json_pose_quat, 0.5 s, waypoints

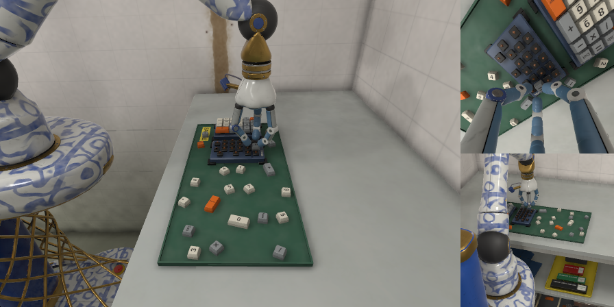R 588 56 58, 0 -1 -100, 94 34 -1, 20, tips 0 -18 146, 16 9 146, -15 9 146. Base. Camera 554 -497 372, -4 84 -54, 100 3 -3
{"arm": {"position": [0.588, 0.056, 0.058], "rotation": [0.001, 0.576, 0.818, -0.005], "gripper": 0.020, "thumb": [0.000, -0.018, 0.146], "index": [0.016, 0.009, 0.146], "middle": [-0.015, 0.009, 0.146]}, "base": [0.000, 0.000, 0.000]}

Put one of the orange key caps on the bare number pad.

{"arm": {"position": [0.502, -0.103, 0.052], "rotation": [0.000, 0.652, 0.758, -0.002], "gripper": 0.036, "thumb": [0.000, -0.025, 0.146], "index": [0.023, 0.014, 0.146], "middle": [-0.023, 0.013, 0.146]}}
